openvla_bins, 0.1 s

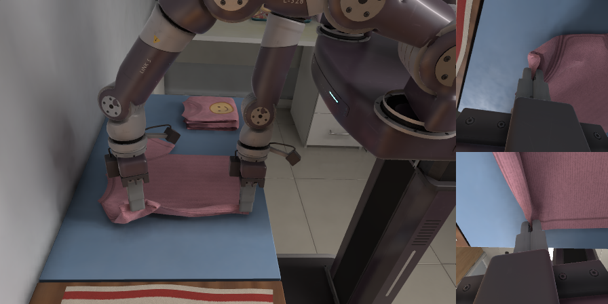R 40 119 803, -9 91 41, -8 -42 90, 4. L -187 103 726, -2 87 49, -37 -46 81, 5. Base. Camera 1391, 7 -79 -60

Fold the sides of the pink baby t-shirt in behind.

128 125 130 123 129 128 0 128 120 133 124 138 134 16 128 128 128
